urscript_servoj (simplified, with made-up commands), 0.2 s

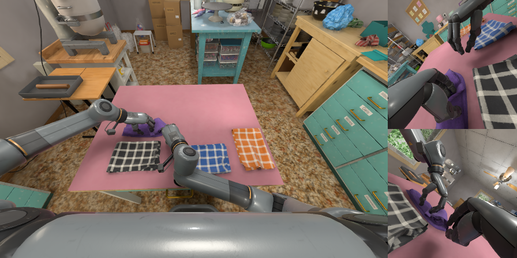R joints 13 18 -67 111 -38 -55 61, 451 121 183, 48 22 -85, 76 38 53, 6, tips 17 35 123, 25 58 125, 6 58 125, -14 59 121. L joints 27 75 -50 91 -62 44 112, 510 248 140, 2 -6 -100, -43 90 -6, 33, tips 17 -22 124, 26 -71 125, 6 -72 124, -15 -72 121. Torso joints 634. Base. Head 0 54. Camera 123 0 695, 58 0 -81, 0 -100 0
right: servoj([0.2185, 0.3139, -1.1622, 1.9425, -0.6645, -0.9656, 1.0725])
right: rq_move(238)
right: set_thumb([0.017, 0.035, 0.123])
right: set_index([0.025, 0.058, 0.125])
right: set_middle([0.006, 0.058, 0.125])
right: set_ring([-0.014, 0.059, 0.121])
left: servoj([0.4771, 1.3162, -0.8682, 1.5863, -1.0792, 0.7755, 1.9517])
left: rq_move(168)
left: set_thumb([0.017, -0.022, 0.124])
left: set_index([0.026, -0.071, 0.125])
left: set_middle([0.006, -0.072, 0.124])
left: set_ring([-0.015, -0.072, 0.121])
set_torso([0.634])
set_base([0.000, 0.000, 0.0000])
set_head([-0.0009, 0.9485])

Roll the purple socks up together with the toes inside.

right: set_index([0.024, 0.058, 0.125])
left: servoj([0.4792, 1.3140, -0.8704, 1.5846, -1.0818, 0.7763, 1.9531])
left: rq_move(161)
left: set_index([0.026, -0.073, 0.125])
left: set_middle([0.006, -0.074, 0.124])
set_base([0.000, 0.000, -0.0002])
set_head([-0.0009, 0.9456])
